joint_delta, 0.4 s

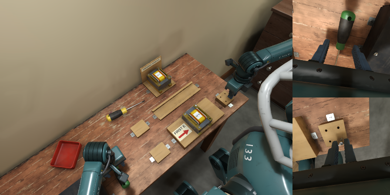R joints 105 69 -112 137 -92 81 -112, 311 -246 56, 0 0 -100, -1 -100 0, 15. L joints 91 77 -95 117 -90 86 -141, 380 346 59, -1 -1 -100, 1 100 -1, 54. Torso joints 291. Base. Camera 143 298 787, 47 -28 -84, -61 -78 -9

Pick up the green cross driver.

R501501501501502501500485 B500500500
